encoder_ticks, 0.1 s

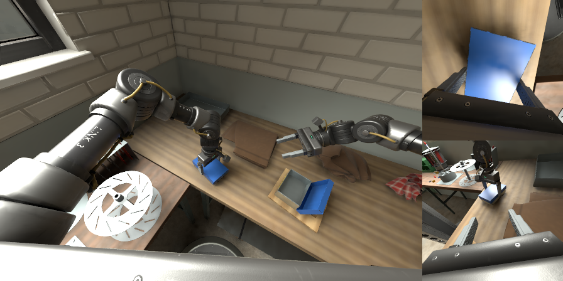R joints 82 62 -99 93 -35 47 45, 510 -277 956, -2 88 -47, 100 3 0, 68. L joints 94 -4 -128 86 -53 7 46, 504 28 802, 0 0 -100, -71 70 0, 103. Torso joints 729. Base. Head 3 49. Camera 128 4 1422, 66 3 -75, 5 -100 0
2978,2758,924,3110,1648,2581,2560,68,3122,2006,595,3022,1450,2128,2570,103,729,0,0,2048,2081,2602

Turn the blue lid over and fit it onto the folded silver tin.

2978,2758,924,3109,1648,2582,2560,68,3122,2005,594,3021,1450,2128,2569,110,729,0,0,2048,2081,2602
